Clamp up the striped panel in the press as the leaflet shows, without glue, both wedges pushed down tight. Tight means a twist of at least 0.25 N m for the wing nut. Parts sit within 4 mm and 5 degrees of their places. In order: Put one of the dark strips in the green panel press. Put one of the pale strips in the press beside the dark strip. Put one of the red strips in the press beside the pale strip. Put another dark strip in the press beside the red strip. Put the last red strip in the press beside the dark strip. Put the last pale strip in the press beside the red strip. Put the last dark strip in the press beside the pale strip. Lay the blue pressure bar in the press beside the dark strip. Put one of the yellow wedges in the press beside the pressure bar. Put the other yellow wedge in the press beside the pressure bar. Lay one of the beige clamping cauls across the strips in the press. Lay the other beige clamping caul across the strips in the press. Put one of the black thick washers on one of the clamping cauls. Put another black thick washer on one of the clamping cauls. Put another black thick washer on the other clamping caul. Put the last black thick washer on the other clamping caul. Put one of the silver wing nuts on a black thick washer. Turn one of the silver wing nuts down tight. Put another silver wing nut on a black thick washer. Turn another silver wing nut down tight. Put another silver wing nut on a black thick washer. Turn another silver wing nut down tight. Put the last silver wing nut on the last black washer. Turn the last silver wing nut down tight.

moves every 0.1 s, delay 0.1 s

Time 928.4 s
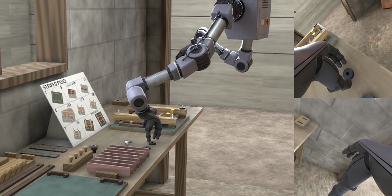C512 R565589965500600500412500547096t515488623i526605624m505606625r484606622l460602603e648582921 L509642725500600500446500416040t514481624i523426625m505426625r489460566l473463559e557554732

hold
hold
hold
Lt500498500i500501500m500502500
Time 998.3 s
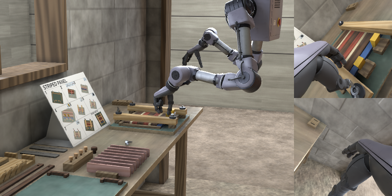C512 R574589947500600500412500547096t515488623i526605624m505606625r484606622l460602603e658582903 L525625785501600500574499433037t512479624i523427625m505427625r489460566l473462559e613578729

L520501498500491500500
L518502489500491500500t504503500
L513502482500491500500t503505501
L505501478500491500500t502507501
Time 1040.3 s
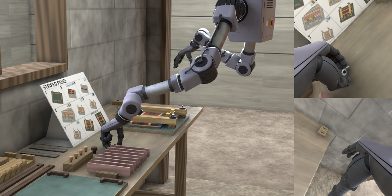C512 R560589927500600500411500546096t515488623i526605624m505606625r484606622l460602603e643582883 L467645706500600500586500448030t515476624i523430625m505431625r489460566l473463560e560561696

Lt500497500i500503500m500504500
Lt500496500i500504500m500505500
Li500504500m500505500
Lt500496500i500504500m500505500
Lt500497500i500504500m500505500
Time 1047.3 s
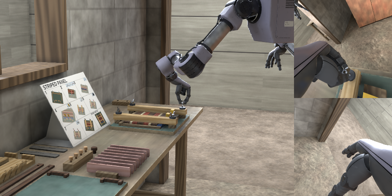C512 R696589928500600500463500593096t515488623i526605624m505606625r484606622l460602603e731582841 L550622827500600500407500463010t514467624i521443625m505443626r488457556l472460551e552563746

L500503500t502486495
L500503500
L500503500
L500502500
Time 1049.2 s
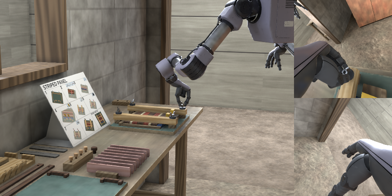C512 R696589928500600500463500593096t515488623i526605624m505606625r484606622l460602603e731582841 L550625827500600500407500462013t515470624i521442625m505442626r488457556l472460551e554566747

Lt500501500m500499500
Lt500505500i501494500m500494500
Lt500509500i501491500m500487499r500502504l500501504
Lt500511500i501488500m500486499r500501505
Li501490500r500501505l500501504
Lt500503500m500496500r500501505l500501504
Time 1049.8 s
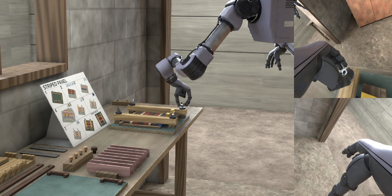C512 R696589928500600500463500593096t515488623i526605624m505606625r484606622l460602603e731582841 L550625827500600500407500462031t515477624i522433625m505430625r488458559l473461554e554566747

Lr500501505l500501504
L501499502t500499500r500502504
L504497506l500501502
L505497508
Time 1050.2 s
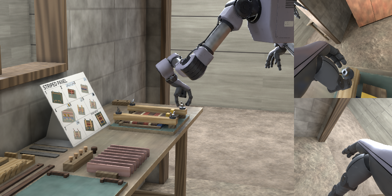C512 R696589928500600500463500593096t515488623i526605624m505606625r484606622l460602603e731582841 L551625827500600500407500462039t515481624i523427625m505426625r489459565l473462558e554566747

L502498508
L501499511500498500500
L504499516500495500500
L511500515499493500500
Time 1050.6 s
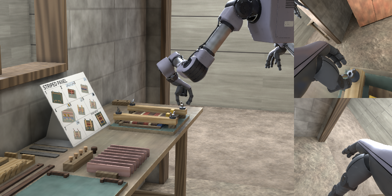C512 R696589928500600500463500593096t515488623i526605624m505606625r484606622l460602603e731582841 L552624832500600500408500461039t515480624i523426625m505426625r489460566l473463559e557569751

L517500509500492500500
L519500501500491500500t500497500
L518501493500491500500
L512501487500492500500t501494500
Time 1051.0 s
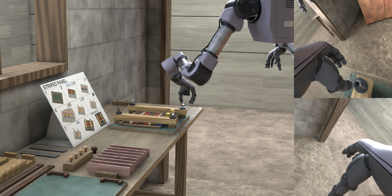C512 R696589928500600500463500593096t515488623i526605624m505606625r484606622l460602603e731582841 L557624835500600499413500451043t514484624i523426625m505426625r489460566l473463559e562573751

L505501481500492500500t503493500
L497501480500491500500t504495500
L489501482500491500500t505499500
L482501489500492500500t503503500
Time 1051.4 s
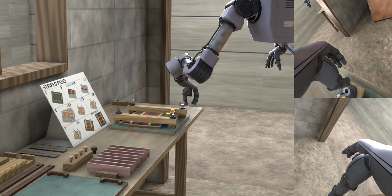C512 R696589928500600500463500593096t515488623i526605624m505606625r484606622l460602603e731582841 L560624829499600499420499440033t514475624i523426625m505426625r489460566l473463559e560567740

L478501497500492499500t502505501
L479501506501491499500t500506501
L483500514501491500500t499507501
L490500519500492501500t497506500
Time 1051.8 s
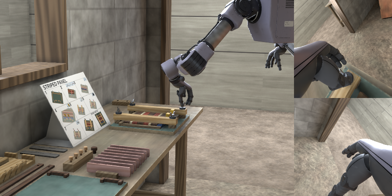C512 R696589928500600500463500593096t515488623i526605624m505606625r484606622l460602603e731582841 L552624828500600500428500430034t519476624i523426625m505426625r489460566l473463559e553560737

L498500522500492501500t496505500
L506500520500492500500t495502500
L514500516500492500500
L518500508501492500500t497496500
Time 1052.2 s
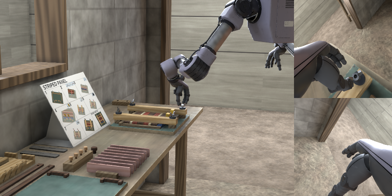C512 R696589928500600500463500593096t515488623i526605624m505606625r484606622l460602603e731582841 L550624836500600499438500422044t516485625i523426625m505426625r489460566l473463559e558567743

L519500499501492500500t499493499
L516500490500492500500t501492499
L512501483500492500500t504492499
L504501480500491500500t506493500
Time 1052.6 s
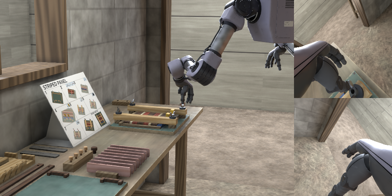C512 R696589928500600500463500593096t515488623i526605624m505606625r484606622l460602603e731582841 L557624837500600500447500415041t510483624i523426625m505426625r489460566l473463559e566571740

L495501479499491500500t507496501
L487502483499492500500t506501501
L480501490500492500500t503505501
L478501499500491500500t501507501
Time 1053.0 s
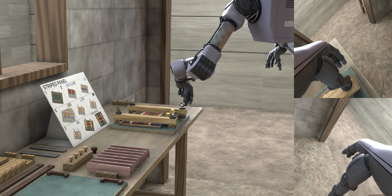C512 R696589928500600500463500593096t515488623i526605624m505606625r484606622l460602603e732582841 L555624829500600499459499409031t516472624i523426625m505426625r489460566l473463559e561562731

L480501508500491500500t499508501
L485500515501492500500t497507501
L492500520501492500500t495505500
L500500520500492500500t495501500
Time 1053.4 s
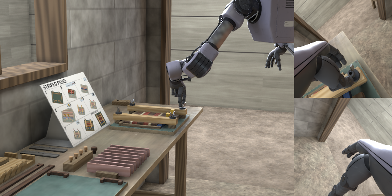C512 R696589928500600500463500593096t515488623i526605624m505606625r484606622l460602603e731582841 L547625832501600500471500404040t519481625i523426625m505426625r489460566l473463559e559562733

L509500518500492500500t496498500
L515499513500492501500t497495500
L519500504500492501500t499492499
L519500496500492500500t501491499
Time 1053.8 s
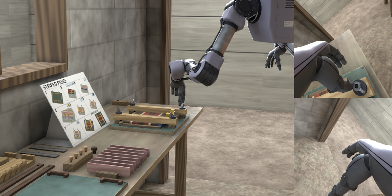C512 R696589928500600500463500593096t515488623i526605624m505606625r484606622l460602603e731582841 L550624839500600500483500401046t512487625i523426625m505426625r489460566l473463559e569572739

L516501487500492499500t505492499
L509501482500491500500t507494500
L501502478500491500500t507498500
L492502479500492500500t505503501
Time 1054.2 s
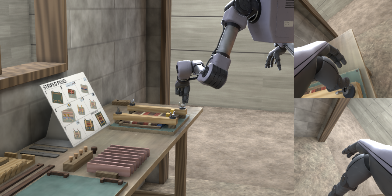C512 R696589928500600500463500593096t515488623i526605624m505606625r484606622l460602603e731582841 L555624835500600500495500400032t513474623i523426625m505426625r489460566l473463559e577573734

L484501483499492500500t503505501
L481501493500492500500t500507501
L480501503500492500500t498507501
L485501506500494500500t496507501
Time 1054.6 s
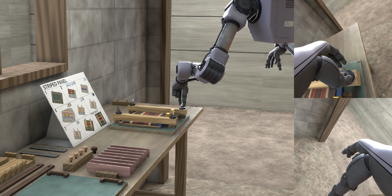C512 R696589928500600500463500593096t515488623i526605624m505606625r484606622l460602603e731582841 L549625829500600500508500400033t520475624i523426625m505426625r489460566l473463559e571567727

L492500505500497501500t495504501
Lt495501500
L500499500500500500500t495499500
L499499500t496497499
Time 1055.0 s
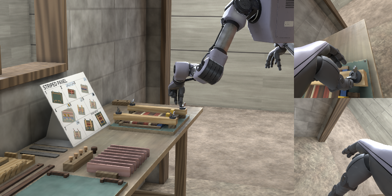C512 R696589928500600500463500593096t515488623i526605624m505606625r484606622l460602603e731582841 L546625831500600500514500401043t517484625i523426625m505426625r489460566l473463559e571568730

Lt497496499
L497500505500498500500t498495499
L493500512500495500500t498495499
L495500517500493500500t499495499
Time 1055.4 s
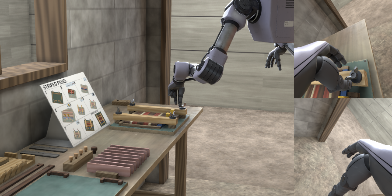C512 R696589928500600500463500593096t515488623i526605624m505606625r484606622l460602603e731582841 L545625831500600500515500401042t514483625i523426625m505426625r489460566l473463559e571568730

L502500519500492500500t499494499
L510500516500491500500t501494500
L516500509500491500500t502494500
L518499501500492501500t504494500
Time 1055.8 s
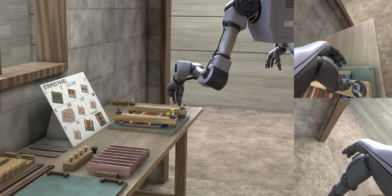C512 R696589928500600500463500593096t515488623i526605624m505606625r484606622l460602603e731582841 L545625838501600499527499404040t511481624i523426625m505426625r489460566l473463559e580577739

L519500493500492500500t505496500
L514502485500491500500
L506502479500491500500t504503501
L498502478500492500500t503505501
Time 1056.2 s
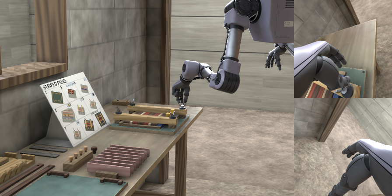C512 R696589928500600500463500593096t515488623i526605624m505606625r484606622l460602603e731582841 L552625836500600500538500408031t514473623i523426625m505426625r489460566l473463559e592580739

L489502480500492500500t501507501
L482501487500492500500t499508501
L478500494500492500500t497507501
L479500503500492500500t496506500
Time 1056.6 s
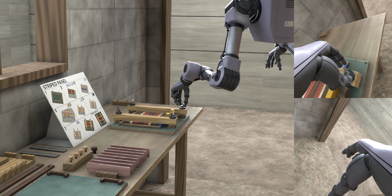C512 R696589928500600500463500593096t515488623i526605624m505606625r484606622l460602603e731582841 L548625829500600500550500413035t519477624i523426625m505426625r489460566l473463559e588575731

L482500511500491500500t496502500
L489500517500491500500t496499499
L497500519500492501500t497496499
L506500517500492501500t498494499
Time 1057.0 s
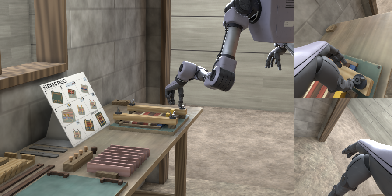C512 R696589928500600500463500593096t515488623i526605624m505606625r484606622l460602603e731582841 L541625832501600500561500420045t515487625i523426625m505426625r489460566l473463559e585578737

L514500511500492500500t500492499
L514499507500494500500t504491500
L510500504t509494501
L504497502t509497501
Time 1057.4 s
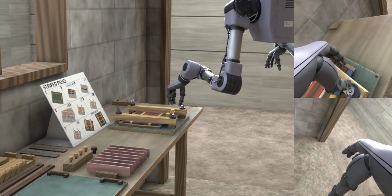C512 R696589928500600500463500593096t515488623i526605624m505606625r484606622l460602603e731582841 L544625836500600500569500427038t508480623i523426625m505426625r489460566l473463559e596584746

L500490501t510498501
L502487497t509500500
L507489486t505502500
L512494477
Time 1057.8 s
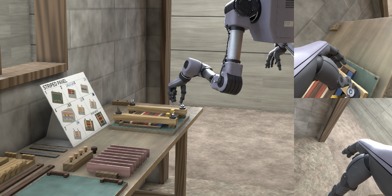C512 R696589928500600500463500593096t515488623i526605624m505606625r484606622l460602603e731582841 L544622837500600500569500428033t517475624i523426625m505426625r489460566l473463559e595583745

L513499475t499505501
L509501482t496503500
L504500493t496502500
L501500499t497501500
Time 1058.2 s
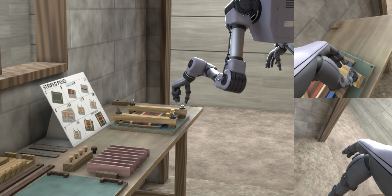C512 R696589928500600500463500593096t515488623i526605624m505606625r484606622l460602603e731582841 L549620827500600500569500428037t518479624i523426625m505426625r489460566l473463559e598579735

hold
hold
hold
L500502500500497500500t500498500i500501500m500501500
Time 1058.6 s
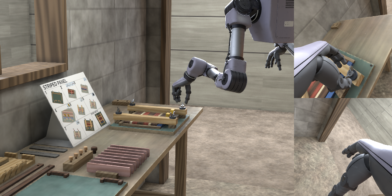C512 R696589928500600500463500593096t515488623i526605624m505606625r484606622l460602603e731582841 L549620827500600500569500428038t515480624i523426625m505426625r489460566l473463559e598579734

L500504500500494500500t500495500i500504500m500505500
L501506500i499508500
L500508500t500496500i500504500m500505500
L499508500t500496500i500504500m500505500
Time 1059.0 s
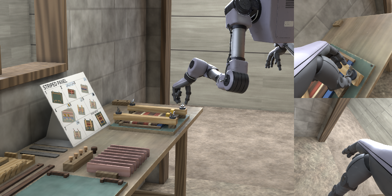C512 R696589928500600500463500593096t515488623i526605624m505606625r484606622l460602603e731582841 L550622827500600500573500431031t515476624i523430625m505430625r489460566l473463559e601580736

L500506500500502500500t500496500i500504500m500505500
L500504501500512500500t500496500
L499502500500523500500t501491498i500504499m500504499l500500499
L498499500500529500500t500499500i500501500m500501500l500499500
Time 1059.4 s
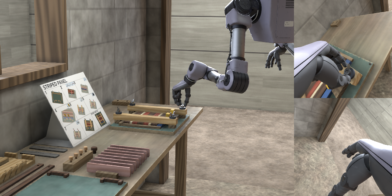C512 R696589928500600500463500593096t515488623i526605624m505606625r484606622l460602603e731582841 L550625827500600500568500426021t515472624i522436625m505436625r489460566l473463559e599579734

L499499501500530499500t500495498i500503499m500503499
L500499501501530499500t500490497i500505499m500504498r500500497l500500498
L500499501501531500500m500505498l500500497
L500499501500530500500r500500497
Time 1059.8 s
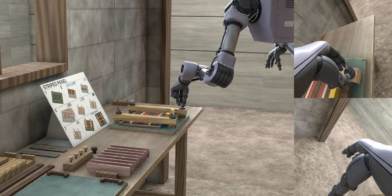C512 R696589928500600500463500593096t515488623i526605624m505606625r484606622l460602603e731582841 L549625827500600500529500404016t516469624i522437625m505439624r489460565l473462559e579570726

L500499502500530499500t499493498i500506498m500501500r500500497l500500498
L500499502500530499500t498496499i500505499m500499501l500500498
L501499502500529499500t498498499i500503499m500498501r500500497l500500498
L501499501500525499500t497499500i500503500m500497501r500499498l500500498
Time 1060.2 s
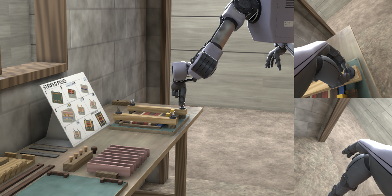C512 R696589928500600500463500593096t515488623i526605624m505606625r484606622l460602603e731582841 L549625827500600499484499401013t517467623i522437625m505442623r489460561l473462556e562560727

L501500501500521499500t497499500i500502500l500499499
L501500500500518499500t496499500m500498501r500499500l500499500
L501500500500515500500t496499500r500500502l500500501
L501500500500515500500t497499500i500501500m500498501r500500503l500500502
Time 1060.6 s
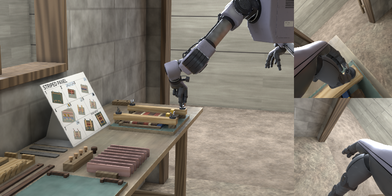C512 R696589928500600500463500593096t515488623i526605624m505606625r484606622l460602603e731582841 L549625828500600500454500411017t519470624i522436626m505439624r488459559l473461554e554556731

L502500500500514499500r500500503l500501502
L501500499500513499500l500500502
L502500499500513500500i500501499r500500502l500500502
L502500499499513500500
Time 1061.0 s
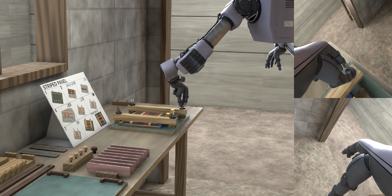C512 R696589928500600500463500593096t515488623i526605624m505606625r484606622l460602603e731582841 L549624828500600500437500422019t521470625i522436626m505437625r489459562l473462556e552557735

L502500499499512500500
L502500499500508499500
Lr500500501l500501501
Li500501500
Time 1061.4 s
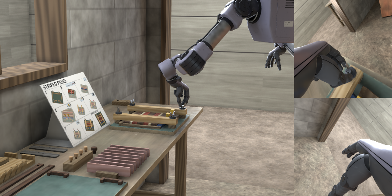C512 R696589928500600500463500593096t515488623i526605624m505606625r484606622l460602603e731582841 L549624829500600500426500432019t522471625i522436625m505437625r489459564l473462557e552560738

hold
L501500499500500500500
hold
hold
hold
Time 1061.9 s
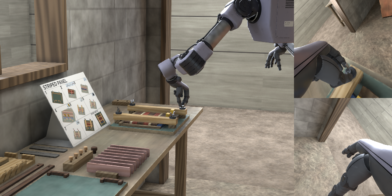C512 R696589928500600500463500593096t515488623i526605624m505606625r484606622l460602603e731582841 L549624829500600501427500432019t522470625i522436626m505437625r489459564l473463558e552559738

L500500500500500500500
hold
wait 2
L501500500500499500500t495499500
L501500499499489500500t494502500i500498500m500497500
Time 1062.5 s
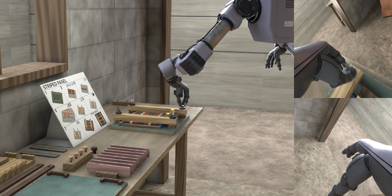C512 R696589928500600500463500593096t515488623i526605624m505606625r484606622l460602603e731582841 L549624829500600501427500431019t522470625i522436626m505437625r489459564l473463558e552559738

L501498498499479499500t493512501i501488501m500487501r500501501l500500501
L500485498500483499500t494522500i502479500m500477500
L501471501500492500500t497523500i502479500m500477500r500500501
L505462511500495501500i501485499r500500501
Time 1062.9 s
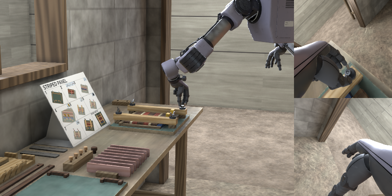C512 R696589928500600500463500593096t515488623i526605624m505606625r484606622l460602603e731582841 L550622828500600499444500417040t516480626i523425626m505425626r489460565l473463559e550554733

L511460522500493500500t500507499
L514465528501492499500
L514470528501492500500
L512477524500492500500
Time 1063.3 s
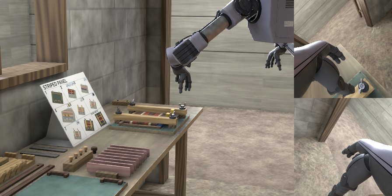C512 R696589928500600500463500593096t515488623i526605624m505606625r484606622l460602603e731582841 L553605836500600500452500412070t515495625i524411626m505411625r489460566l473463559e545550735

L509483519500494500500
L505491510500497500500
hold
hold
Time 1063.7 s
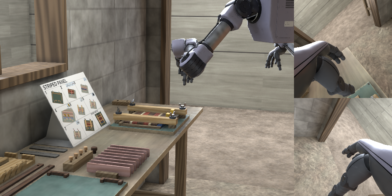C512 R696589928500600500463500593096t515488623i526605624m505606625r484606622l460602603e731582841 L557598844500600500460500408070t515496624i524410625m505410625r489460566l473463559e553563743

hold
hold
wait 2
L499501499
hold
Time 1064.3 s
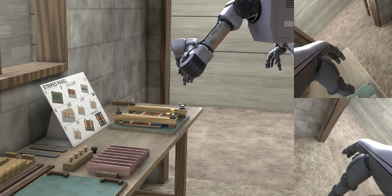C512 R696589928500600500463500593096t515488623i526605624m505606625r484606622l460602603e731582841 L557598844500600500460500408070t515496624i524410625m505410625r489460566l473463559e553563743

hold
hold
hold
hold
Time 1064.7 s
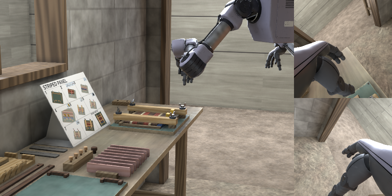C512 R696589928500600500463500593096t515488623i526605624m505606625r484606622l460602603e731582841 L557598844500600500460500408070t515496624i524410625m505410625r489460566l473463559e553563743

hold
hold
hold
hold
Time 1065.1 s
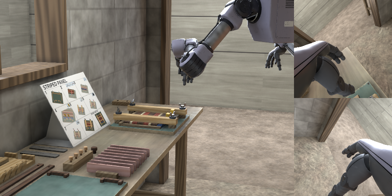C512 R696589928500600500463500593096t515488623i526605624m505606625r484606622l460602603e731582841 L557598844500600500460500408070t515496624i524410625m505410625r489460566l473463559e553563743

done
